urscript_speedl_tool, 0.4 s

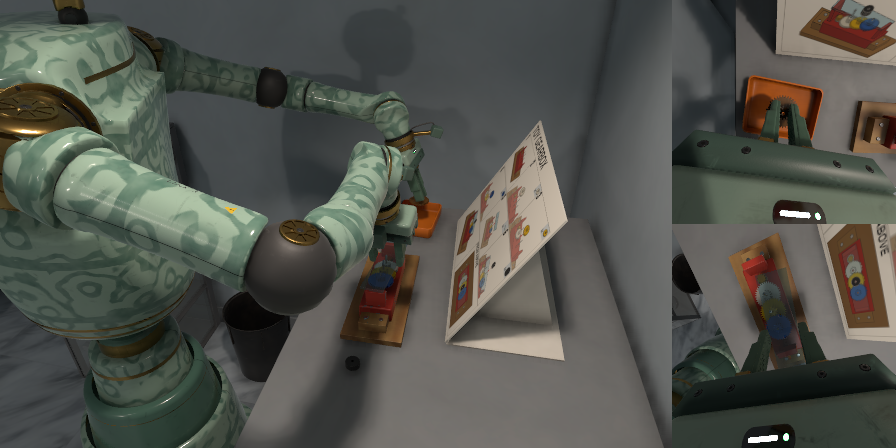R 63 500 722, 11 95 29, 92 1 -39, 39. L 170 542 1035, 34 93 -13, -40 1 -92, 12. Base. Camera 623, -3 51 86, 100 6 0

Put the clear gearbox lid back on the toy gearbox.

speedl(in_tool([0.073, -0.038, 0.056, 0.10, 0.00, -0.28]), a=5) # right
rq_move(187) # right
speedl(in_tool([0.000, 0.000, 0.000, 0.00, 0.00, 0.00]), a=5) # left
rq_move(255) # left
set_base([0.000, 0.000, 0.000])
